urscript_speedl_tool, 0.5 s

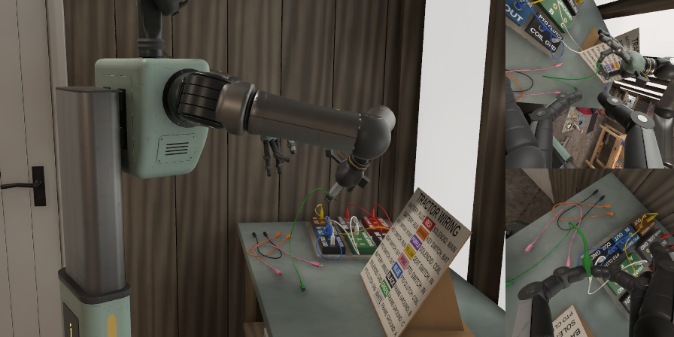R 238 393 1603, -37 77 52, 56 -27 79, 5, tips 0 -14 129, 23 86 141, 0 9 131, -23 86 141. L 118 284 1726, 51 64 -57, 37 -77 -52, 21, tips 0 21 145, 23 -103 129, 0 -19 146, -23 -102 129. Base. Camera 606, 0 19 98, 100 -1 0

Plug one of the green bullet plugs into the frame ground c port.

speedl(in_tool([-0.002, 0.000, -0.001, 0.00, 0.00, 0.00]), a=5) # right
rq_move(255) # right
set_thumb([0.000, 0.000, 0.000]) # right
set_index([0.000, 0.000, 0.000]) # right
set_middle([0.000, 0.000, 0.000]) # right
set_ring([0.000, 0.000, 0.000]) # right
speedl(in_tool([-0.008, 0.048, 0.233, 0.00, 0.00, 0.00]), a=5) # left
rq_move(211) # left
set_thumb([0.000, 0.000, 0.000]) # left
set_index([0.000, 0.000, 0.000]) # left
set_middle([0.000, 0.000, 0.000]) # left
set_ring([0.000, 0.000, 0.000]) # left
set_base([0.000, 0.000, 0.000])
